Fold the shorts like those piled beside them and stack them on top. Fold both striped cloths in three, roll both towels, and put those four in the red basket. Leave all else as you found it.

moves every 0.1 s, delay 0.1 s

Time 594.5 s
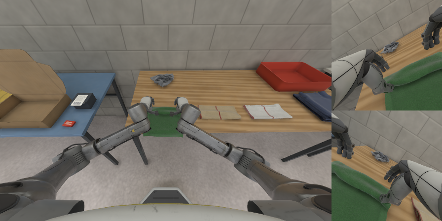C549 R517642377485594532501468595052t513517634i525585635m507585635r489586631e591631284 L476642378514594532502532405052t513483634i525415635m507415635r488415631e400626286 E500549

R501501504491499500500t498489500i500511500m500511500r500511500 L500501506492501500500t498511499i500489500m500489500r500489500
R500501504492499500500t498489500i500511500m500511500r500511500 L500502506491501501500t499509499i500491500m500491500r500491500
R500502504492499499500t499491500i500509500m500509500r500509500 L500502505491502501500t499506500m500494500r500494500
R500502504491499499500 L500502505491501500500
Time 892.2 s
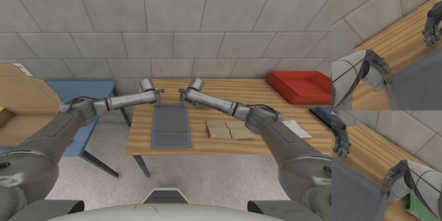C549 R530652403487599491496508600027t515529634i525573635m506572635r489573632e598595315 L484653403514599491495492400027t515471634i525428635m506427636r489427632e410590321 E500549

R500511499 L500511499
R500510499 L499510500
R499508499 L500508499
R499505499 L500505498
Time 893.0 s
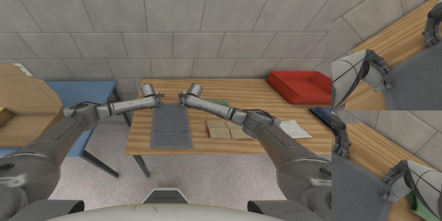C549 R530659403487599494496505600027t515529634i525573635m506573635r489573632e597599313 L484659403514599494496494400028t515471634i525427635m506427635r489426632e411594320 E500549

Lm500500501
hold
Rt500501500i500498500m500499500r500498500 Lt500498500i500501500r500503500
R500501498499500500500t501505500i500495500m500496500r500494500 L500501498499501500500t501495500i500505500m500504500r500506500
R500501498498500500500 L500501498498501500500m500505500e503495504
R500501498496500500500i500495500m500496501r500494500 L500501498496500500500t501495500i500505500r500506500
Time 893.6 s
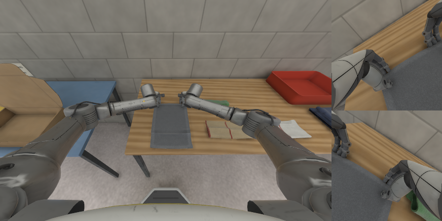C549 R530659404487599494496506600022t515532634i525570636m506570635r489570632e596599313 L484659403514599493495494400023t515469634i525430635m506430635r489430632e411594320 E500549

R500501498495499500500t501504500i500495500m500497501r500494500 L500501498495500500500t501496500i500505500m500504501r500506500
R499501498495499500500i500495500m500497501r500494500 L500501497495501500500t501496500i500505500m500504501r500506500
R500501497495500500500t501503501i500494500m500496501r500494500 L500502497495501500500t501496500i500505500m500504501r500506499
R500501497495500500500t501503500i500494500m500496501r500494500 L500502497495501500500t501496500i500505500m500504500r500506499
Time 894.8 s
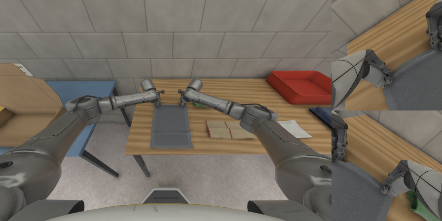C549 R530659402487597479494520598000t516538636i525552635m507557636r489552632e594595317 L485659402513597479494480402002t516464636i526446636m507445636r489448632e415589324 E500549

Rt506541480i495480490m499487494 Lt504465487i496514494m499507496
Rt505539481 Lt506458480i495519490m499511494
Rt505538481 L499502498t506459480
Rt505537481 Lt506459480
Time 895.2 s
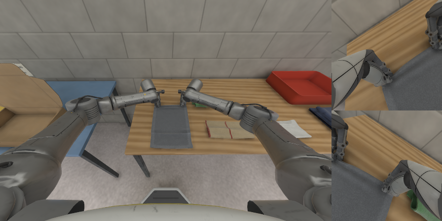C549 R530659402487597479494520598000t517543635i524550634m507557636r489552632e594595317 L485659402513597479494480402000t517461636i526446636m507443636r489448632e415589324 E500549

Rt505537481 Lt505459480
Rt505537481 Lt505460480i494521490
R500498498501500500500t505537481 L499498498501500500500t505460480
R500495498502500500500t505537481 L499495497502500500500t505460481
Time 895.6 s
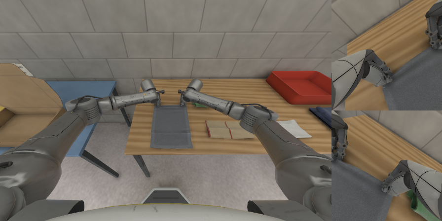C549 R530659402487597479494520598000t517543635i524551635m507557636r489552632e594595317 L485659402513597479494480402000t517460635i525445636m507443636r489448632e415589324 E500549

R500492498503501500500t505537481 L499492497503500500500t505460481
R500489498503501500500t505537481 L499489496503500500500t505463483i495520491m499512494
R500488497503501500500t505537481e504496500 L499488496503499500500t504471488i496515493m499510495
R500489498503500500500t505537481e503496500 L500489496503499500500t503478493i497511496m499508497
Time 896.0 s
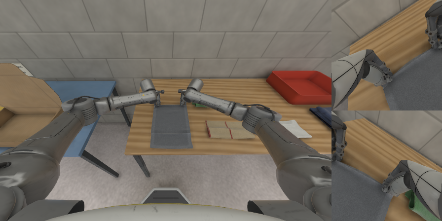C549 R530655402487598483495516599000t517543635i524551635m507557636r489552632e596595316 L484656401513598483494484401000t517460635i525445636m507443636r489448632e412589322 E500549

R500493498502500500500t505537481e501498500 L500493498t503478493
Rt505537482e498499501 Lt503479493
R500500499t505537482 Lt503478492i499512495
Rt505537482 Lt503478492
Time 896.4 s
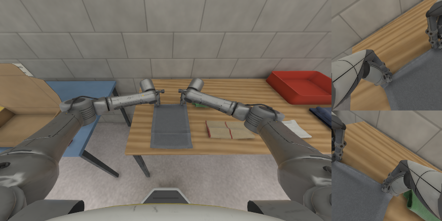C549 R530654402487598486495514599000t517543635i524551635m507558637r489552632e597594316 L484654401514598485495486401000t517460636i524445636m507443637r489448632e410589322 E500549

Rt505536482m498486493 Lt503478492
Rt505536481 Lt503476492
R500498498t505536481 Lt503478492
Rt505536481 L499498499t503478492
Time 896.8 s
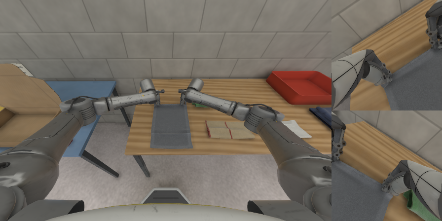C549 R530654402487598485495514599000t517544635i524551635m506557637r489552632e597594316 L484654401513598485495486401000t517459636i525452633m507443637r489448632e410589322 E500549

Rt505535482i495481490 Lt503478492
Rt504535482 Lt503478492
Rt504535482 Lt503478492
Rt504535482 Lt503478492
R500495498501500500500t504535482 L500495497501500500500t503478492
R500487496503500500500t504535482 L500487496503500500500t503478492
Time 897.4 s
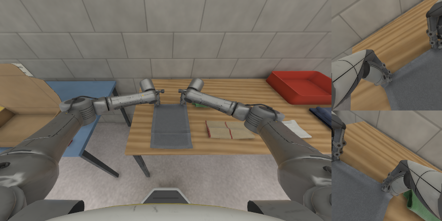C549 R530654401487598485495514599000t518545634i525551635m506557637r489552632e597594316 L484654401514598485495486401000t517459636i525452633m507443637r489448632e410589322 E500549

R500481494504501500500t504535482 L499481494504500500500t503478492
R500480493504501500500t504535482 L499480494504499500500t503478492
R500480494504501500500t504535482 L499481494504499500500t503478492
R501480494504500500500t504535482 L499481494504499500500t503478492e493492501
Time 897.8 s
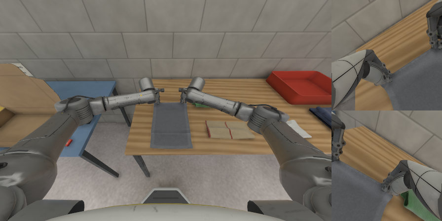C549 R530648400486599490496509599000t518545634i525552635m506557637r489552632e601593314 L484648399514599490495491401000t517459636i525452633m507443637r489448632e407587321 E500549

R500485495503500500500t504535482 L499485496503500500500t503478492e495493501
R500492497t504535482 L499491498t503478492
Rt504535482 Lt503478492
Rt504535482 Lt503478492
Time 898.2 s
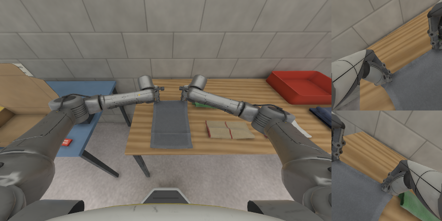C549 R530642399486599495496505600000t518545634i525552635m506557637r489552632e603592314 L484642398514599495495495400000t517459636i525452633m507443637r489448632e404585321 E500549

Rt504535482 Lt503478492
Rt504535482 Lt503478492
Rt504535482 Lt503478492
R500490497t504535482 L500491497t503478492
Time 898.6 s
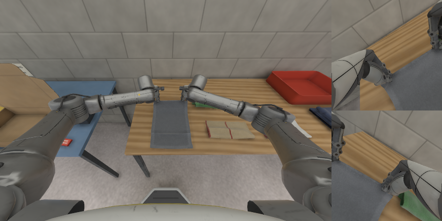C549 R530642399486599494496505600000t518545634i525552635m506557637r489552632e603592313 L484642398514599494495495400000t517459636i525452633m507443637r489448632e404585321 E500549

R500476494501500500500t504535482 L500476494501500500500t503478492
R500464492502500500500t504535482e508484503 L499464492502499500500t503478492
R500460490503501500500t504535482e509482503 L499460491503499500500t503478492
R500460490503501500500t504535482 L500460491503500500500t503478492
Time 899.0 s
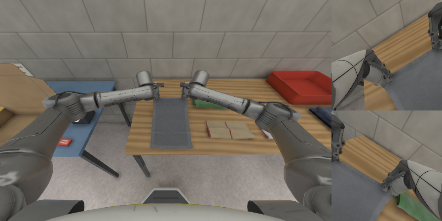C549 R530632397486599497496503600000t518545634i525552635m506557637r489552632e606588314 L484632396514599497496497400000t517459636i525452633m507443637r489448632e402582321 E500549

R500461491502500500500t504535482 L499461492502500500500t503475490i497506497m499509495
R500462494502500500500t504535482 L500461495502500500500t504471488i497508496m499510495e496479504
R500462499502500500500t504535482 L499462499502500500500t504468486i496510495m499511494e500478506
R500463502502500500500t504535482 L500463502502500500500t504465484i496513494m500512494e500479505
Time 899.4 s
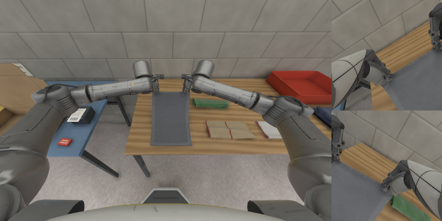C549 R530616394486599501497499600000t518545634i525552635m506557637r489552632e609581314 L484616394514599501496501400000t517458635i525451634m506443637r489448632e399574322 E500549

R500462503502500500500t504535482 L500463503502499500500t503474489i495508496m500510495
R500463503502501500500t504535482 L499463503502499500500t502481493i496505498m500509496
R500462503502501500500t504535482 L499463503502500500500t502481493
R500462503502500500500t504535482 L499462503502500500500t502481493
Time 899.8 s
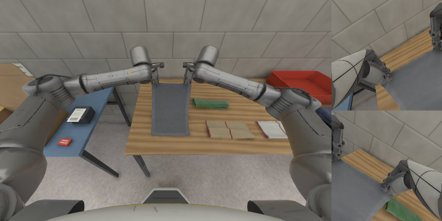C549 R530601396486599504498496600000t518545634i525552635m506557637r489552632e609574317 L484601396514599504497504400000t517456635i525449635m506442637r489448632e398566324 E500549

R500462503503500499500t504535482 L500462503503500500500t502481493
R500464505t504535482e495481507 L500464505t502481493
R500468509502500500500t504535482e494481507 L500467510503500500500t502481493i497507497
R500470512503500500500t504535482e493483507 L499470513503499500500t502481493
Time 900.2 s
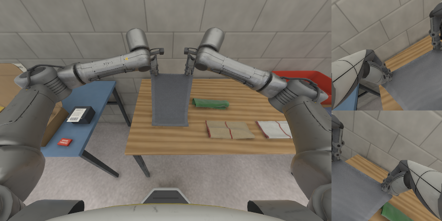C549 R530586399486599507498493600000t518545634i525552635m506557637r489552632e608566319 L484587398514599506497507400000t517456635i525450635m506442637r489448632e399558325 E500549

R500470514503501500500t504535482e490485508 L499471514503499500500t502481493
R500471513503501500500t504535482e490484508 L499471513t502481493
R500471513t504535482e489484508 L500470513502500500500t503477491i497510496m500510496
R501470513503500500500t504535482 L500470513503500500500t503474489i496512495m500511495
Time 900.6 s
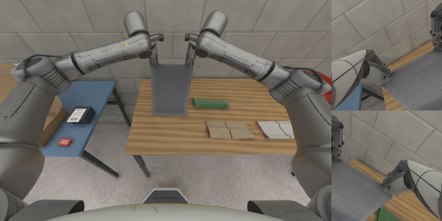C549 R530575405486598510498489599000t518545634i525552635m506557637r489552632e606559322 L484575405514598510498510401000t517456635i525449635m506442637r489448632e402552327 E500549

R500470513503500500500t504535482 L500470513503499500500t504470487i496514494m500512494
R500476513503501500500t504535482 L499476513503499500500t504467484i496516492m499513493
R500485514503501500500t504535482 L499485514504499500500t505464482i497519491m499514493e509493503
R501493515504501500500t504535482 L498493514504500500500t505462481i496520490e508497503
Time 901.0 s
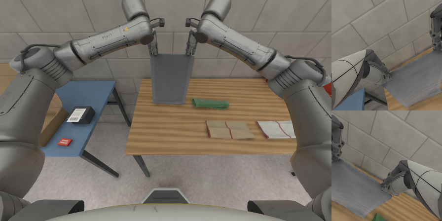C549 R530564411486598514499486599000t518545634i525552635m506557637r489552632e602553324 L484564411514598513498514401000t517456635i523449635m506442637r489448632e406546329 E500549

R500496515504501500500t504535482 L499495514504500500500t505462481i495518491e508499503
R500496514504501500500t504534482 L499496514504499500500t505463481
R500495513504500500500t504534482 L500496514504499500500t505463481
R500499507t504534482 L500500507t505463481
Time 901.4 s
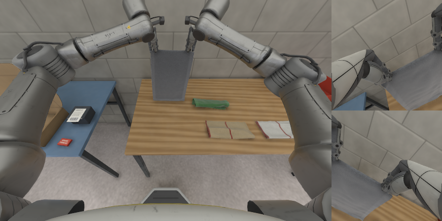C549 R531562418486597519500481598000t518545634i525552635m506557637r489552632e599552326 L484563418514597518499519402000t517456635i525450634m507442637r489448632e408544329 E500549

R500506496500500500500t504534482 L499506496499500500500t504466483i495515492
R500512487497500500500t504534482 L499512487497500500500t504467484i495514493m499514493
R500513483496500500500t504534482 L499514483497501500500t503475490i496511495m499511495
R500514482497500500500t504534482 L499514482497501500500t503476490i497511495
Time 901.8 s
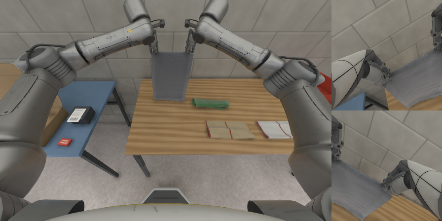C549 R531566416486597517499483598000t518545634i525552635m506557637r489552632e599554325 L484566416514598517499517402000t517456635i525449635m507442637r489448632e408546329 E500549

R499515481497499500500t504534482 L499515481496500500500t503472488i496513494m498512494
R500516480496499499500t504534482 L499515480496500500500t504469486i496516493m499513494
R501515479496500499500t504534482 L500515479497501500500t504470487i495513494
R500515479496500500500t504534482e508506495 L499515479497501500500t504469485i495514493
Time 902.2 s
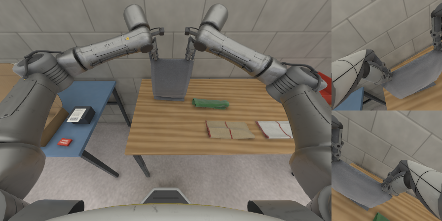C549 R531572408486598513499487599000t518545634i525552635m506557637r489552632e603557323 L484572408514598513498513401000t517456635i526450634m506442637r489448632e405549328 E500549

R499514479497499500500t504534482 L499514479496500500500t504466484i494515493m500514493e494505498
R500516479496499500500t504534482 L500516479496500500500t505463481i494517491m500515492e494506497
R501518478495500500500t504534482 L500518478495501500500t505463481m499515492e495507498
R500519478495500500500t504534482 L500520477495501500500t504466483i494516492m497515493
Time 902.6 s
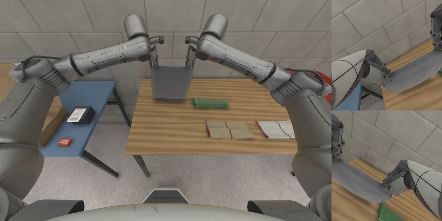C549 R531579400486599508498492600000t518545634i525552635m506557637r489552632e607561321 L484580400514599508498508400000t517456635i525449635m510441637r489448632e401553326 E500549

R499521477495499499500t504534482 L499521477495501501500t504470487i495514494m496514494
R499519477495499499500t504534482 L499520478495501501500t503472488i496513494
R500520477495499500500t504534482 L500520477495501500500t503476490i495511495m500512494
R500520477495499500500t504534482 L500520477495500500500t502481493i497508497m499510495
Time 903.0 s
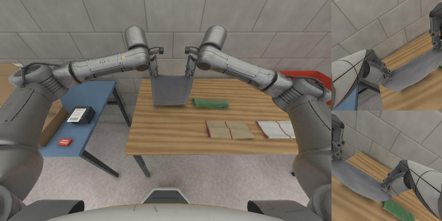C549 R530588391486599501497499600000t518545634i525552635m506557637r489552632e610564318 L484588391514599501496501400000t517456635i523448635m506443638r489448632e398556325 E500549

R501520477495499500500t504534482 L499519477495500500500t502478492i500511496
R500520477494499500500t504534482 L499520477494501500500t503475490i498512495m499511494
R500522477494499500500t504534482 L499522477494501501500t502480493i498509496m500510495
R499523477494499499500t504534482 L499523476493501501500t502480493
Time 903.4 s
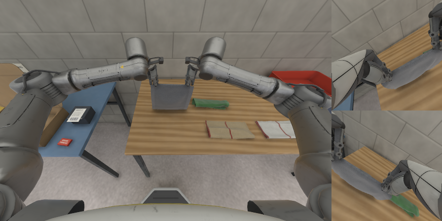C549 R530597381486599494496506600000t518545634i525552635m506557637r489552632e613569315 L484597381514599494495494400000t517456635i526449635m506442638r489448632e395561323 E500549

R500524476493499499500t504534482 L500523476493501500500t502480493e497509497
R500523476493499500500t504534482 L500523476493501500500t502478491i496509496e495508496
R500523476493500500500t504534482 L500523476494501500500t502480493i496508497
R499523476494499500500t504534482 L500523476494501500500t502480493
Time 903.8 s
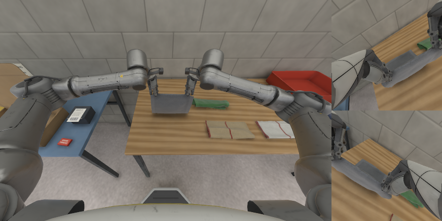C549 R531607372486598485494515599000t518545634i525552635m506557637r489552632e616574313 L484607372513598484494485401000t517456635i526449634m506442638r489448632e393565321 E500549

R499523476494499499500t504534482 L500524476494501501500t502480493
R500523476493499499500t504534482e504508494 L499524476493501501500t502480492
R500523476493499500500t504534482 L499524476493501500500t502480492
R500523477493499500500t504534482 L499522477493501500500t503478492i497511496
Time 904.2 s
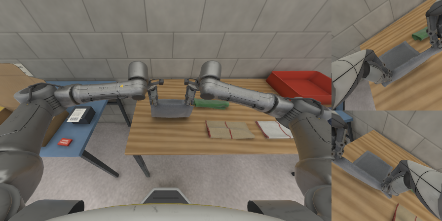C549 R530617362488596475494524597000t518545634i525552635m506557637r489552632e617578310 L484617362512596475493476403000t517456635i525448635m506442638r489448632e391571319 E500549

R500520479493499500500t504534482 L500520479493501500500t503475490i497512495m500512494
R499518481493499500500t504534482 L500518482493501501500t503478492i497511496m500511495
R499518482493499500500t504534482 L499518483493501501500t502480492i497510496m499510495
R499519482493499499500t504534482 L499518482493501500500t502480492
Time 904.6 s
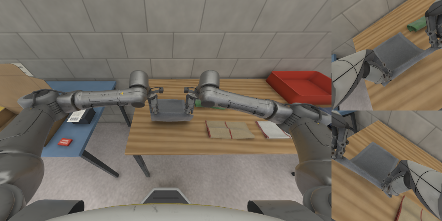C549 R530625353488593466492533594000t518545634i525552635m506556637r489552632e619582307 L484626354512593466492467406000t517456635i525449635m507442638r489448632e391576318 E500549

R500518482493499499500t504534482 L499518482493501500500t502480492
R500518483493499500500t504534482 L500518482493501500500t502480492i497509496
R500518483492499500500t504534482 L500518482493501500500t502480492m500510495
R500517483492499500500t504534482 L500517483492501500500t502480492
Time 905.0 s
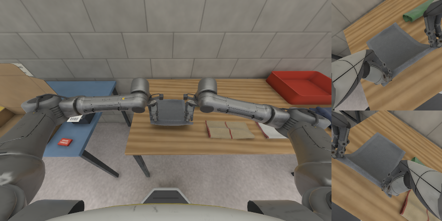C549 R530633346489589457491543590000t518545634i525552635m506556637r489552632e619586305 L484633346511589456491457410000t517456635i525449635m506442638r489448632e390580316 E500549

R500514485492499499500t504534482 L500515485492501501500t502480492
R500513487492499499500t504534482 L500513487492501501500t502480492
R500512487492499500500t504534482 L500513487492501500500t502480492
R499512487492499500500t504534482 L499513487491501500500t502480492
